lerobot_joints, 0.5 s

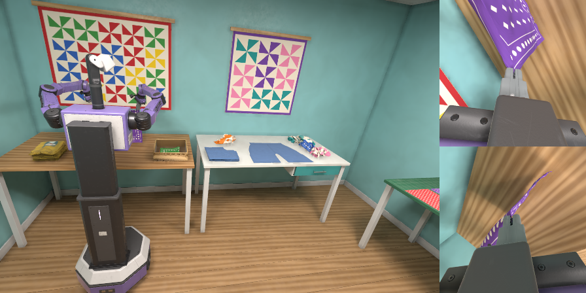R joints 110 21 71 55 95 80 -128, 696 -108 371, 29 30 -91, -63 -65 -42, 2. L joints 116 34 62 60 102 80 43, 691 228 372, 30 -29 -91, -65 63 -42, 1. Torso joints 833. Base. Camera -1305 -464 881, 90 -20 -39, -17 -98 9
{"right_j1.pos": 110.4, "right_j2.pos": 20.9, "right_j3.pos": 71.4, "right_j4.pos": 55.3, "right_j5.pos": 95.4, "right_j6.pos": 80.2, "right_j7.pos": -128.2, "right_grip.pos": 2, "left_j1.pos": 116.1, "left_j2.pos": 33.5, "left_j3.pos": 61.8, "left_j4.pos": 60.0, "left_j5.pos": 102.5, "left_j6.pos": 79.5, "left_j7.pos": 42.5, "left_grip.pos": 1, "t1.pos": 833.3, "forward.pos": 0.0, "left.pos": 0.0, "turn_left.pos": 0.0}

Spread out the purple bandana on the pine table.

{"right_j1.pos": 111.6, "right_j2.pos": 29.0, "right_j3.pos": 70.2, "right_j4.pos": 72.2, "right_j5.pos": 92.8, "right_j6.pos": 75.2, "right_j7.pos": -118.7, "right_grip.pos": 5, "left_j1.pos": 118.5, "left_j2.pos": 42.5, "left_j3.pos": 60.3, "left_j4.pos": 76.8, "left_j5.pos": 99.6, "left_j6.pos": 73.3, "left_j7.pos": 51.7, "left_grip.pos": 0, "t1.pos": 833.4, "forward.pos": 0.0, "left.pos": 0.0, "turn_left.pos": 0.0}
